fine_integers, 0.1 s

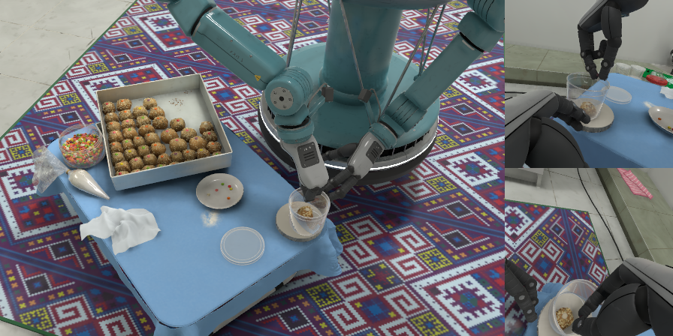R 422 -36 101, -27 -12 -95, 74 61 -29, 0, tips 15 39 124, 16 56 125, 7 44 71. L 318 -14 39, 12 -77 -63, -99 -15 0, 92, tips 15 7 124, 21 -100 125, 4 -100 125. Camera 1102 39 851, -67 -18 -72, -28 96 2
42226,-3559,10091,-12668,-26406,3411,0,1526,3879,12426,1603,5609,12537,660,4373,7115,31779,-1390,3892,18398,-15744,8695,9186,1478,657,12446,2086,-10048,12539,375,-10008,12529

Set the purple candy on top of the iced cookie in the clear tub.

42243,-3108,9844,-11147,-27212,3523,0,1529,4051,12385,1596,5448,12454,653,4365,7178,31784,-1397,3896,18396,-15744,8696,9174,1484,653,12449,2079,-10042,12542,380,-10030,12528
